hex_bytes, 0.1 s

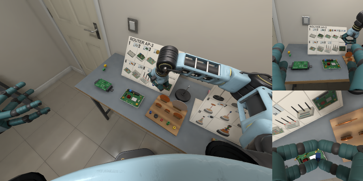R 117 427 360, 4 95 32, 55 25 -80, 0, tips 19 -6 109, 19 8 109, -19 8 109, -19 -7 109. L -340 275 168, 59 7 80, 80 -7 -59, 112, tips 19 66 131, 19 -66 131, -19 -66 131, -19 66 131. Base. Camera 1456, 0 81 58, 100 0 0

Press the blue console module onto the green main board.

72A78F90279C7876E5FFF800800800800800800800800800800800800800800800800800800000800800800800800800800800800800800800800800800
